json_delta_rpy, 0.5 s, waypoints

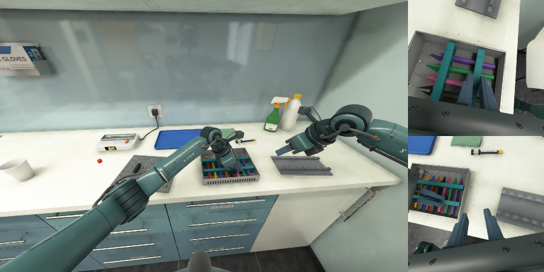R 495 -302 148, 49 23 -84, 43 -90 1, 30. L 520 -158 41, 6 -59 -80, -100 -7 -2, 13. Base. Head -1 34. Camera 116 -1 469, 83 -2 -55, -3 -100 0

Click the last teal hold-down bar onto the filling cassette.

{"right": {"position": {"x": 1.6, "y": -0.8, "z": -1.0}, "rotation": {"roll": 0.1, "pitch": 0.1, "yaw": 0.0}}, "left": {"position": {"x": 0.0, "y": -1.1, "z": -2.9}, "rotation": {"roll": 1.0, "pitch": 0.1, "yaw": 0.0}, "grip": 0.00}, "base": {"forward": -0.1, "left": 0.0, "turn_left": 0.0}, "head": {"pan": 0.1, "tilt": -0.1}}
